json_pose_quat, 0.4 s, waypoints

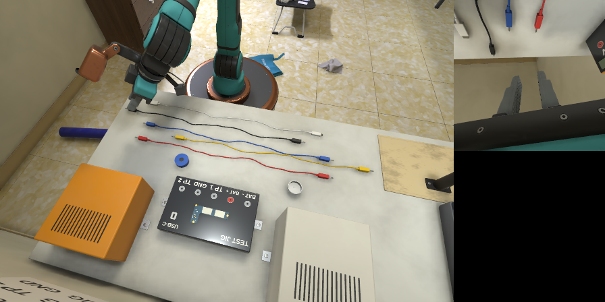R 651 -132 141, 21 -60 -78, 94 34 0, 26. Camera 998 235 607, -48 -13 -87, -25 97 -1
{"arm": {"position": [0.651, -0.132, 0.141], "rotation": [0.272, 0.542, 0.771, -0.195], "gripper": 0.026}}

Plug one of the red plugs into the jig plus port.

{"arm": {"position": [0.686, -0.106, 0.088], "rotation": [0.296, 0.626, 0.663, -0.285]}}
